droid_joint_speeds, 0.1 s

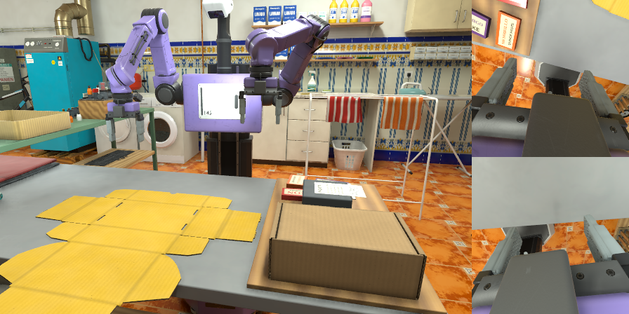R joints 170 2 -7 122 14 -55 8, 416 -291 936, 0 0 -100, 0 -100 0, 94. L joints 152 24 34 96 -10 -88 61, 499 176 1021, 0 0 -100, 0 -100 0, 94. Torso joints 654. Base. Camera 1437 214 1166, -96 -11 -27, -12 99 0

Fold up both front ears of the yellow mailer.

[-0.01, 0.00, 0.00, -0.01, 0.00, 0.00, 0.00, 0.00, -0.01, 0.00, 0.00, 0.00, -0.01, 0.01, 0.00, 0.00, 0.000, 0.000, 0.000, 0.00]
